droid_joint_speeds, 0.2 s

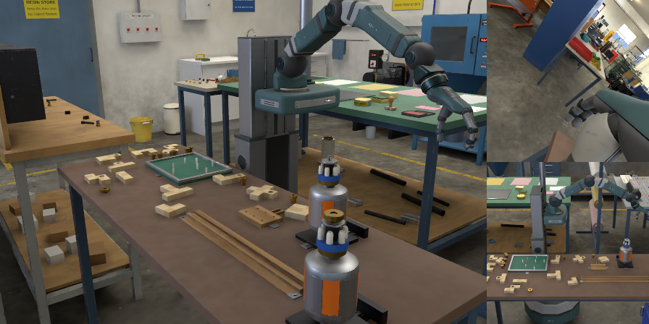R joints 7 51 66 24 0, 798 -81 268, 4 0 -100, 99 -13 4, 72, tips 15 5 125, 21 92 126, 4 93 125. Torso joints 732. Base. Camera 1438 -1166 569, -79 54 -29, 56 83 -2

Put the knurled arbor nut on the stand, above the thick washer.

[0.25, -0.50, 1.04, -0.53, -0.01, 0.44, 0.000, 0.022, 0.000, 0.000, -0.037, 0.001, 0.000, -0.037, 0.000, 0.000, 0.000, 0.000, 0.00]
